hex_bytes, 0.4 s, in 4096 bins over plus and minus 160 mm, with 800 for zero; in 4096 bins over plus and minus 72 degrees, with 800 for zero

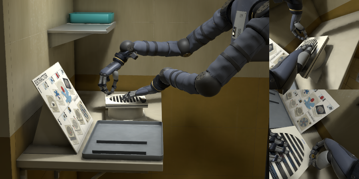R -115 456 2062, 0 100 0, -86 0 -50, 17, tips 14 31 124, 23 61 125, 6 64 125, -10 43 56, -22 42 51. L 48 515 1957, -9 98 18, 82 18 -54, 31, tips 55 -104 75, 26 -144 96, 4 -155 98, -18 -148 93, -40 -122 85. Camera 563, 0 21 98, 100 -1 0

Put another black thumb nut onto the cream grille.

7F880E80B7FD7FEC85FAA800800800800800800800800800800800800800800800803800800800800801B5E80080080080D8168147FD80B8187FC828829800800800
